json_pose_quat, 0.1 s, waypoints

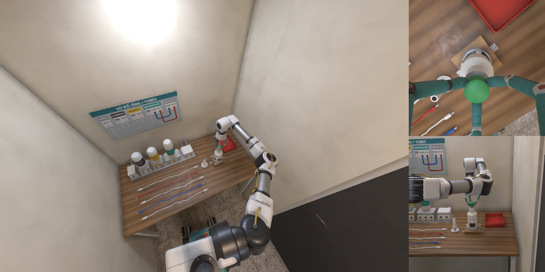R 632 -313 232, 0 0 -100, -85 -52 0, 29, tips 0 -21 198, 18 11 199, -18 10 199. Base. Camera 50 -29 1211, 59 -16 -79, -26 -97 0
{"arm": {"position": [0.632, -0.313, 0.232], "rotation": [0.000, -0.871, 0.490, 0.000], "gripper": 0.029, "thumb": [0.000, -0.021, 0.198], "index": [0.018, 0.011, 0.199], "middle": [-0.018, 0.010, 0.199]}, "base": [0.000, 0.000, 0.000]}

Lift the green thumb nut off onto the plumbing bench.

{"arm": {"position": [0.632, -0.314, 0.232], "rotation": [0.000, -0.977, 0.212, 0.001], "gripper": 0.013, "thumb": [0.000, -0.005, 0.194], "index": [-0.002, -0.002, 0.191], "middle": [0.004, -0.001, 0.191]}}
